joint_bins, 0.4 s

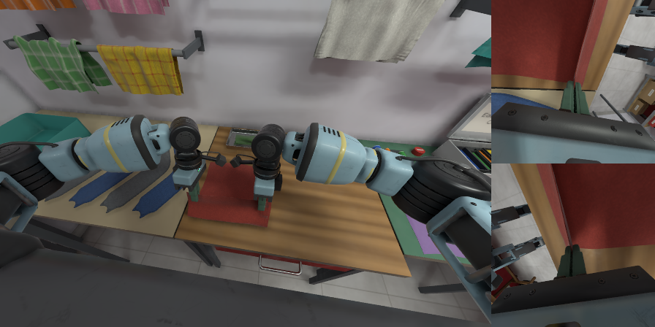R joints 102 13 -87 91 92 -94 -11, 418 -5 847, -29 -1 -96, 96 -2 -29, 2. L joints 97 43 -81 107 90 -97 -27, 420 201 846, -29 0 -96, -96 1 29, 2. Torso joints 407. Base. Head 8 50. Camera 189 11 1308, 64 9 -77, 14 -99 0

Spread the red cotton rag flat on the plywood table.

123 112 130 71 141 117 89 0 128 106 124 75 140 116 99 0 128 128 128 128 128 128
